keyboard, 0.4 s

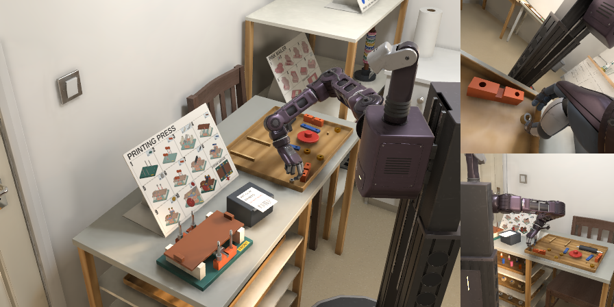R 230 1108 1550, 0 100 0, 66 0 -75, 29, tips 13 18 104, 20 60 105, 5 60 105, -8 34 56, -18 33 50. Base. Camera 1153, 0 55 84, 100 0 0

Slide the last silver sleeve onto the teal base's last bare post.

> f20 x1 thumb 0 2 0 index 0 -2 0 middle 0 -2 0
